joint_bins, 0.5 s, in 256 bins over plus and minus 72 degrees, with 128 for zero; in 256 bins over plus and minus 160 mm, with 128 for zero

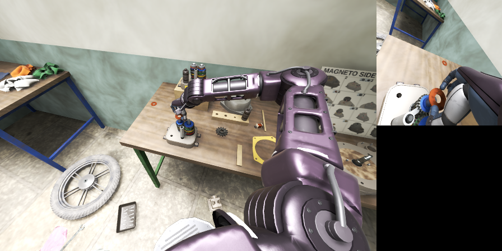R joints 100 61 -111 113 60 -51 53, 516 -208 132, -1 -1 -100, 98 21 -1, 22, tips 14 15 91, 14 61 92, 6 38 54, -9 35 48, -18 35 44. Torso joints 660. Base. Head -29 49. Camera 119 -40 559, 58 -31 -75, -48 -88 0

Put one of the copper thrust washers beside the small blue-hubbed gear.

121 127 127 126 120 132 132 20 129 129 127 127 128 129 128 128 128 128 128 128 128 128 128 128 128 128 128 128 128
